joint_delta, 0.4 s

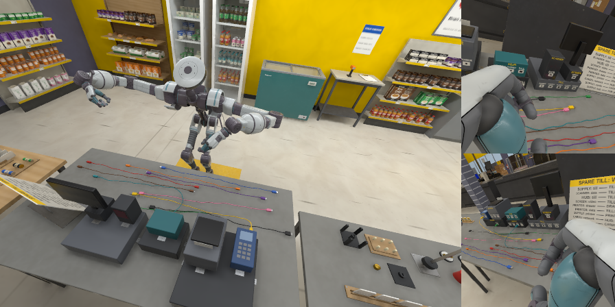R joints 132 109 -75 107 145 -80 5, 445 -520 344, -21 73 -65, 96 27 -1, 8, tips 24 38 133, 26 78 136, 9 55 93. L joints 107 84 -58 128 99 -45 61, 623 232 273, -2 -75 -66, -100 0 2, 19, tips 24 -29 133, 26 -84 135, 8 -54 93. Torso joints 291. Base. Camera 1443 536 1013, -74 -10 -67, -20 98 9

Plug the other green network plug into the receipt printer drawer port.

R500500498500501501499501t500500500i500500500m500500500 L533359447497260462733495t500496499i501505500m500500498 B500500500
